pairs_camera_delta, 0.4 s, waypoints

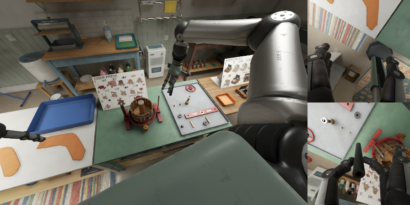R 132 -135 704, -2 61 79, -63 61 -48, 14, tips 0 -17 144, 23 87 141, 0 15 146, -23 87 141. L -482 161 342, -17 70 69, 77 -34 54, 126, tips 0 76 145, 23 -74 147, 0 -74 147, -23 -74 147. Base. Head -24 52. Camera 1593, 1 -61 -79

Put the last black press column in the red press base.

R: position x=-74 y=-17 z=-65 rotation rx=-0.3 ry=+0.0 rz=+0.0 grip=-14 thumb thumb_x=+0 thumb_y=+19 thumb_z=-8 index index_x=+0 index_y=+2 index_z=-1 middle middle_x=+0 middle_y=-29 middle_z=-15 ring ring_x=+0 ring_y=+2 ring_z=-2 | L: position x=+0 y=+0 z=+0 | base forward=+0 left=+0 turn_left=+0.0
